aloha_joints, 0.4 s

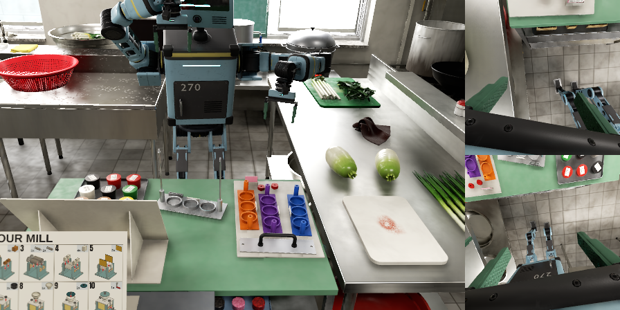R joints 150 23 -87 78 -53 115 -116, 407 -123 1366, 1 0 -100, 0 -100 0, 110. L joints 120 75 -94 128 93 -84 31, 389 319 1058, 18 -9 -98, -38 -92 2, 110. Torso joints 470. Base. Camera 1943 -112 1733, -87 13 -47, 13 99 3
[2.102, 1.306, -1.638, 2.237, 1.618, -1.473, 0.544, 1.00, 2.627, 0.409, -1.527, 1.363, -0.931, 2.005, -2.025, 1.00, 0.470, 0.000, 0.000, 0.000]

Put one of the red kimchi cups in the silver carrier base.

[2.103, 1.303, -1.638, 2.236, 1.619, -1.474, 0.547, 1.00, 2.626, 0.411, -1.527, 1.364, -0.931, 2.006, -2.026, 1.00, 0.470, 0.090, -0.009, -0.043]
